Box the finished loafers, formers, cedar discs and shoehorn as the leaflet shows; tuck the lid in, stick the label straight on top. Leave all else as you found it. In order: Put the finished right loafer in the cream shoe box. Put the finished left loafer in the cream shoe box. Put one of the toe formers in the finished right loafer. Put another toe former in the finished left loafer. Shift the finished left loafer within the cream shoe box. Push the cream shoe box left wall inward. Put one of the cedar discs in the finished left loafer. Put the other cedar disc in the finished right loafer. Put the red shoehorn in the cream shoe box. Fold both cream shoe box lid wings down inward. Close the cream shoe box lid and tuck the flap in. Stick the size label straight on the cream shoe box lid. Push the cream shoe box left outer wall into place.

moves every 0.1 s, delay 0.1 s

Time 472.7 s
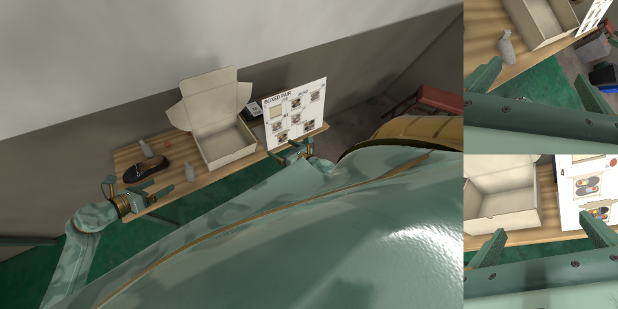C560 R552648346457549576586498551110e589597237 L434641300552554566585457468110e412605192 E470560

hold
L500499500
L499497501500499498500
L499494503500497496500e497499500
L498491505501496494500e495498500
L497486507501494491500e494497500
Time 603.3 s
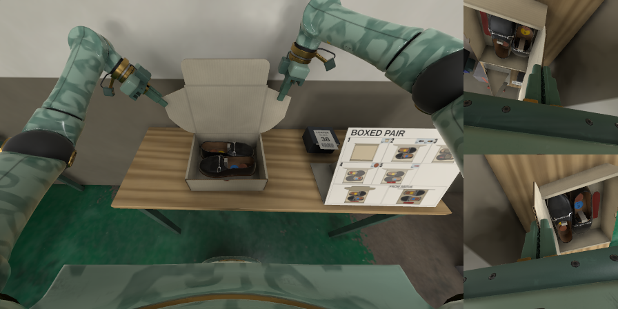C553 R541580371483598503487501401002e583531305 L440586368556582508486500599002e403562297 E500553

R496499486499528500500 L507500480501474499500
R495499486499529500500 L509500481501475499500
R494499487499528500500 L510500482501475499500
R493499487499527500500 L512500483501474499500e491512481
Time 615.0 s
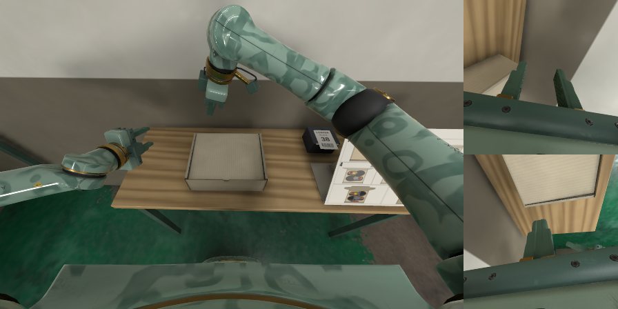C553 R481576348471594517497517401000e559548309 L427598342515544588500411545042e364550253 E500553

hold
hold
hold
R501500500 L500500500
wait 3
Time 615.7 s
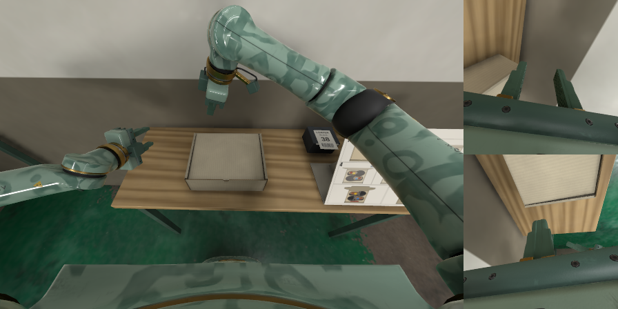C553 R482577348471594517497517401000e559548309 L427598342515544588500411545042e363550253 E500553

B502495501
B507484502
B513472504
B517462506
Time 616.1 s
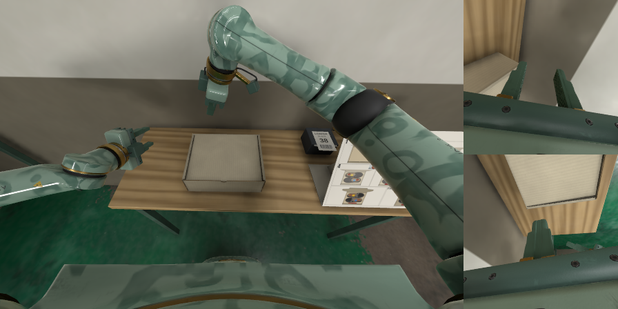C553 R482577348471594517497517402000e559548309 L428598342515544588500411545042e363550253 E500553

B520456507
B522453507
B522452507
B520456507
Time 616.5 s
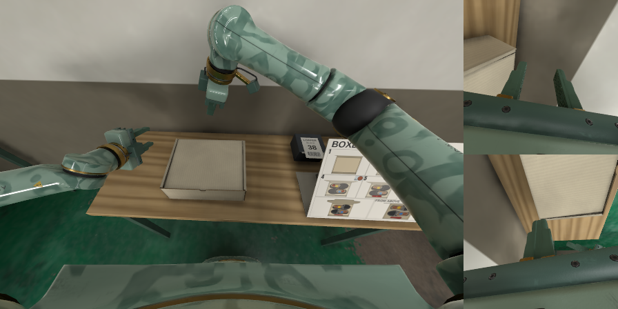C553 R482577348471594517497517401000e557548308 L427598342515544588500411545042e361550252 E500553

B517464506
R498499499 B512473504
B506486502
hold
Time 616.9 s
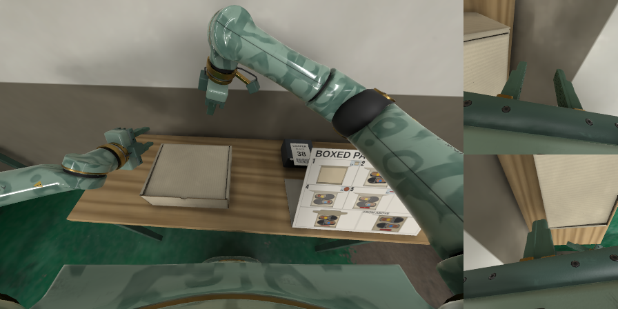C553 R481577348471594517497517401000e558548308 L427598342515545588500411545042e362550252 E500553

hold
hold
hold
hold
